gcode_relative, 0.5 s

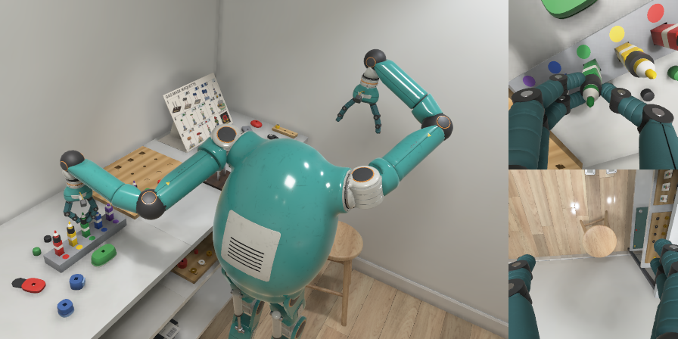R 361 -89 1233, 0 0 -100, 0 100 0, 126, tips 0 -75 146, 12 74 147, -12 74 147. L -338 593 895, 1 0 -100, -87 48 -1, 14, tips 0 16 145, 12 -17 146, -12 -14 146. Base. Camera -1047 -434 1896, 74 39 -55, 52 -85 9

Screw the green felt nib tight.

T2 G91 G1 X1.8 Y0.4 Z-0.3 A0.5 B0.2 C-64.3 S0.0
